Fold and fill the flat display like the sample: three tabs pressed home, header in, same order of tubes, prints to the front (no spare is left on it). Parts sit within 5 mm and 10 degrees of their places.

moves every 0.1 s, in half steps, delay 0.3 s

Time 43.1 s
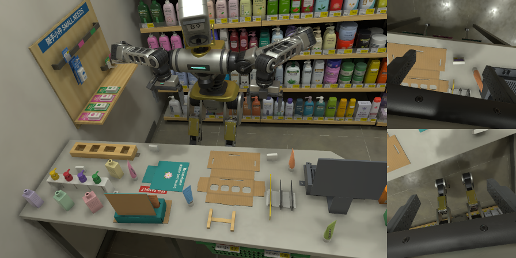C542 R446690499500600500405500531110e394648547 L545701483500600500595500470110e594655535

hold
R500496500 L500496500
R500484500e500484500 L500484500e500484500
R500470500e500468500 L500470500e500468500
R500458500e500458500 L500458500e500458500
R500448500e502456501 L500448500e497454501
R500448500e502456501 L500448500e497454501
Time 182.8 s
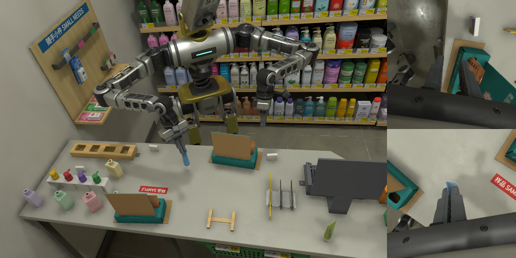C542 R458715450524594476431500428002e379664496 L548720484493598480470479407026e606673547

R512496580502408501500 L574500576
R512498580500406500500 L560500562
R510496579500406500500 L542500545
R511496577500406500500e521498480 L523500523
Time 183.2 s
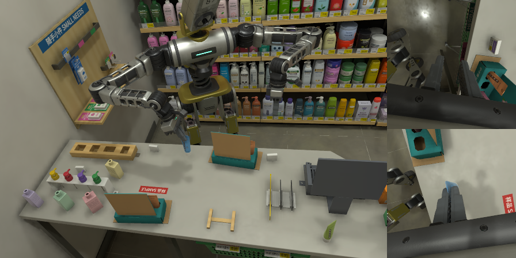C542 R460713468534594498493500400002e376665499 L565720501493598480470479407026e613668573

R512496575500406500500e531494472 L507500507
R517496569499408502500
R522496558499408502500
R532496543498408503500
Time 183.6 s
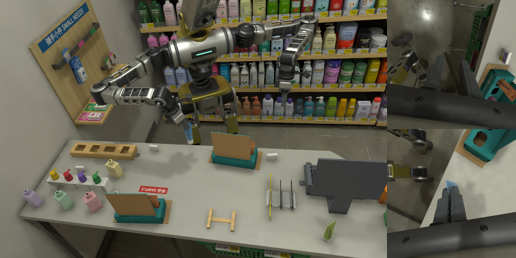C542 R462713485528594520559500419002e380665495 L572720509493598480469479407026e612665583

R542496528495408504500e598494443
R553496511494408506500e612488445
R560496499493408507500
R568496488491408511500e634482465
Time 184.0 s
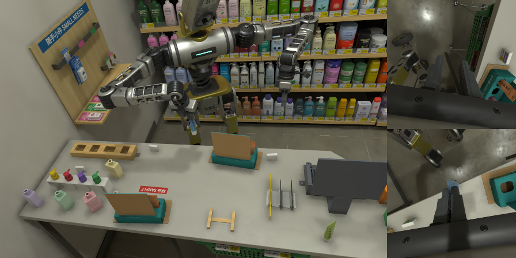C542 R468712496507595531597501476002e396665484 L572720509493598480469479407026e612665582

R571496480492410512500e634452479
R570496477492412512500e626434495
R564498476492418512500e614434509
R553502471494428513500e591452515
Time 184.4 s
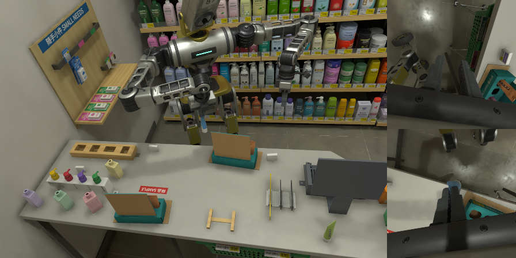C542 R482711495481596522589508544002e424659476 L572720509493598480470479407026e612665582

R540504465495440511500e570462518
R526508457497456508500e542476513
R512512453498470503500
R501516452499482502500
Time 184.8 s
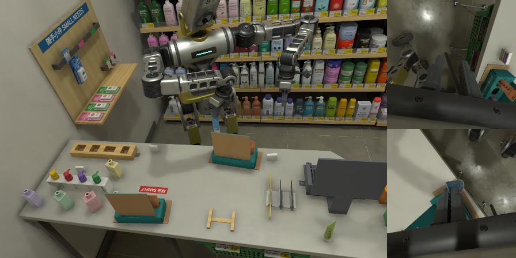C542 R494711489464593501550518585002e445648479 L572720509493598480470479407026e612665582

R494516455499490502500
R489514462
R491510470
R493508478
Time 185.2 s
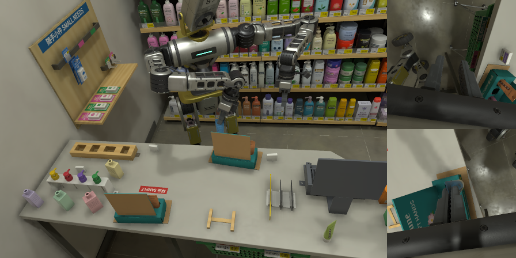C542 R496714479462592493531520593002e447649479 L572720509493598480469479407026e612665582

R496506488
hold
hold
hold
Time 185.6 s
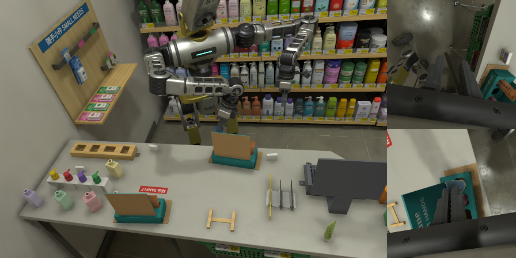C542 R495716473462592492530520593002e445650479 L572720509493598480470479407026e613665582

hold
hold
hold
hold
